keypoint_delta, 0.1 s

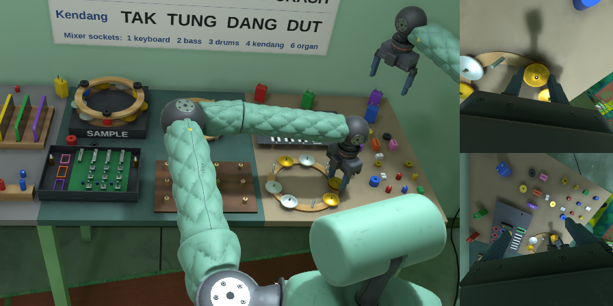R 584 885 1357, 0 100 0, 66 0 -75, 110. L 451 1141 1162, 0 100 0, 50 0 -87, 47. Base. Camera 1166, 7 67 74, 100 -10 0

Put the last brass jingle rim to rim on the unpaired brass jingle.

R500500500 L500504501497499503502500495 B500500500
